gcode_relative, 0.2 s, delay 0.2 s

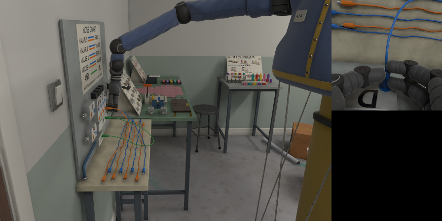R 832 -656 135, 11 -2 -99, 18 98 0, 1, tips 0 -13 159, 15 9 161, -15 13 161. Base. Camera 870 773 606, -22 -92 -32, -97 23 1

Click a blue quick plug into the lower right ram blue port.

G91 G1 X1.0 Y-0.1 Z0.3 A0.0 B0.0 C0.0 S0.6
